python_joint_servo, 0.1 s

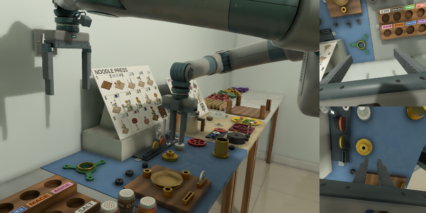R joints 74 30 -93 112 73 -85 -5, 519 -94 103, 0 0 -100, -100 4 0, 27. L joints 97 28 -92 66 -85 93 -144, 753 226 312, 0 0 -100, 4 100 0, 128. Torso joints 791. Base. Camera 151 808 449, 44 -87 -22, -89 -46 5
right.servo_j([1.294, 0.520, -1.615, 1.953, 1.279, -1.489, -0.084])
right.gripper.move(0.027)
left.servo_j([1.691, 0.483, -1.613, 1.155, -1.484, 1.619, -2.509])
left.gripper.move(0.128)
torso.move(0.791)
base.move(0.000, 0.000, 0.000)

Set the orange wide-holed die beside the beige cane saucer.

right.servo_j([1.316, 0.589, -1.617, 1.818, 1.312, -1.438, -0.281])
left.servo_j([1.692, 0.483, -1.613, 1.154, -1.484, 1.620, -2.510])
